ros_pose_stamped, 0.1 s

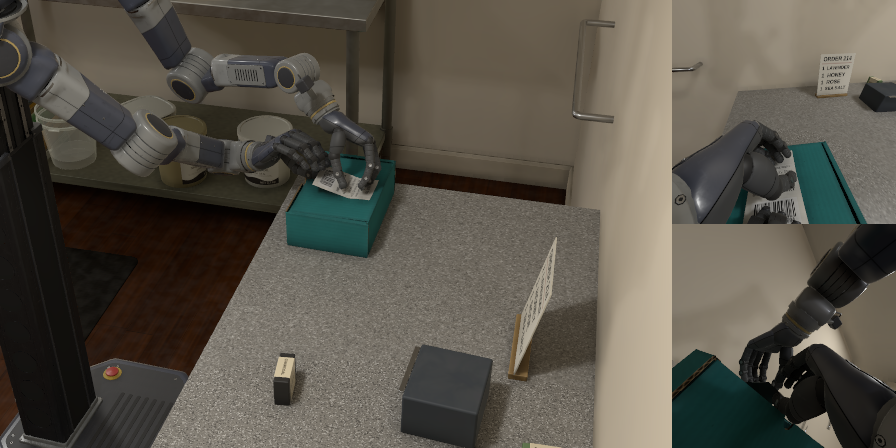R 517 99 103, 88 -36 -30, 31 -2 95, 15, tips 15 32 124, 21 61 126, 4 62 125, -13 63 121, -28 64 110. L 588 71 101, 12 -57 -81, -98 -17 -3, 20, tips 15 -29 124, 21 -64 125, 4 -64 125, -13 -63 121, -28 -67 109. Base. Camera 948 -1370 1031, -22 79 -57, 96 26 0
right_pose: {position: {x: 0.5173, y: 0.0985, z: 0.1029}, orientation: {x: 0.645, y: 0.481, z: 0.305, w: 0.509}}
right_gripper: {position: 0.0149}
right_thumb: {thumb_x: 0.0149, thumb_y: 0.0316, thumb_z: 0.1236}
right_index: {index_x: 0.0210, index_y: 0.0614, index_z: 0.1256}
right_middle: {middle_x: 0.0036, middle_y: 0.0616, middle_z: 0.1250}
right_ring: {ring_x: -0.0128, ring_y: 0.0625, ring_z: 0.1211}
right_little: {little_x: -0.0277, little_y: 0.0641, little_z: 0.1095}
left_pose: {position: {x: 0.5883, y: 0.0708, z: 0.1012}, orientation: {x: 0.726, y: -0.615, z: 0.244, w: 0.188}}
left_gripper: {position: 0.0197}
left_thumb: {thumb_x: 0.0150, thumb_y: -0.0294, thumb_z: 0.1239}
left_index: {index_x: 0.0209, index_y: -0.0640, index_z: 0.1253}
left_middle: {middle_x: 0.0040, middle_y: -0.0643, middle_z: 0.1253}
left_ring: {ring_x: -0.0126, ring_y: -0.0630, ring_z: 0.1212}
left_little: {little_x: -0.0277, little_y: -0.0669, little_z: 0.1094}
base: {forward: 0.0000, left: 0.0000, turn_left: 0.000}

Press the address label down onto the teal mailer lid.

right_pose: {position: {x: 0.5177, y: 0.0981, z: 0.1023}, orientation: {x: 0.643, y: 0.482, z: 0.304, w: 0.511}}
right_gripper: {position: 0.0264}
right_thumb: {thumb_x: 0.0141, thumb_y: 0.0198, thumb_z: 0.1251}
right_middle: {middle_x: 0.0036, middle_y: 0.0617, middle_z: 0.1250}
right_ring: {ring_x: -0.0128, ring_y: 0.0627, ring_z: 0.1211}
right_little: {little_x: -0.0277, little_y: 0.0642, little_z: 0.1095}
left_pose: {position: {x: 0.5876, y: 0.0699, z: 0.0902}, orientation: {x: 0.728, y: -0.612, z: 0.238, w: 0.197}}
left_gripper: {position: 0.0195}
left_thumb: {thumb_x: 0.0151, thumb_y: -0.0292, thumb_z: 0.1240}
left_index: {index_x: 0.0209, index_y: -0.0641, index_z: 0.1253}
left_middle: {middle_x: 0.0037, middle_y: -0.0639, middle_z: 0.1253}
left_ring: {ring_x: -0.0146, ring_y: -0.0740, ring_z: 0.1252}
left_little: {little_x: -0.0278, little_y: -0.0670, little_z: 0.1094}
